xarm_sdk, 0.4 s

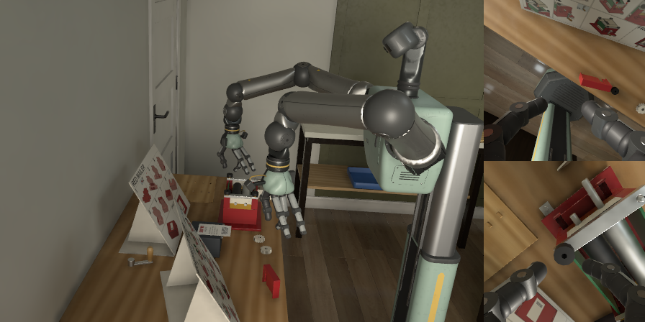R 587 -405 178, 0 0 -100, -84 55 0, 35, tips 0 -27 144, 23 98 133, 0 25 146, -23 99 132. L 440 297 308, -1 0 -100, 50 -87 0, 34, tips 0 27 145, 23 -103 129, 0 -25 147, -23 -103 129. Base. Camera 520 1474 909, 1 -94 -35, -100 -3 6
right.set_servo_cartesian([586.8, -405.4, 178.0, 179.9, -0.1, -123.1])
right.set_gripper_position(233)
right.move_thumb(0.0, -26.8, 144.4)
right.move_index(23.0, 98.1, 132.6)
right.move_middle(0.0, 25.5, 146.4)
right.move_ring(-23.0, 99.0, 132.3)
left.set_servo_cartesian([439.9, 297.1, 308.2, -179.9, 0.7, 29.8])
left.set_gripper_position(226)
left.move_thumb(0.0, 26.6, 144.6)
left.move_index(23.0, -102.7, 129.2)
left.move_middle(0.0, -24.7, 146.8)
left.move_ring(-23.0, -102.7, 128.9)
base.move(0.0, 0.0, 0.0)

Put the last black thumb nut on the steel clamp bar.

right.set_servo_cartesian([585.9, -401.8, 177.0, 179.8, -0.1, -122.6])
right.set_gripper_position(234)
right.move_thumb(0.0, -27.8, 144.3)
right.move_index(23.0, 102.3, 129.5)
right.move_middle(0.0, 26.0, 145.8)
right.move_ring(-23.0, 101.6, 129.9)
left.set_servo_cartesian([440.2, 297.0, 307.8, -179.9, 0.7, 29.8])
left.set_gripper_position(225)
left.move_thumb(0.0, 25.8, 145.0)
left.move_index(23.0, -102.7, 129.3)
left.move_middle(0.0, -24.6, 146.9)
left.move_ring(-23.0, -102.7, 128.8)
base.move(0.0, 0.1, 0.0)
